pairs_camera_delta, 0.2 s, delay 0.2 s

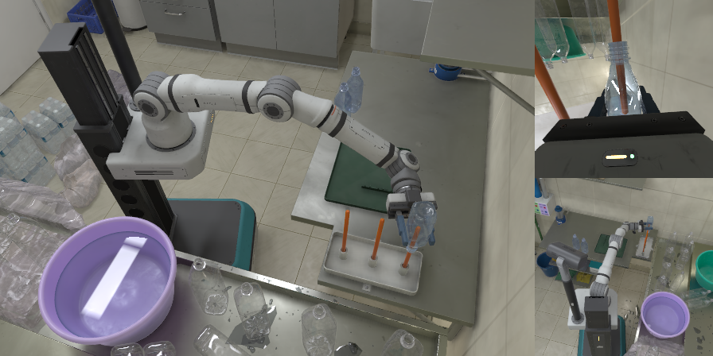R 354 145 1032, -2 79 -62, 100 -3 -8, 49. Camera 1892, -8 -62 -78

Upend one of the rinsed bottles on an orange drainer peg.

position x=+5 y=+38 z=+48 rotation rx=+0.0 ry=+0.0 rz=-0.1 grip=-3
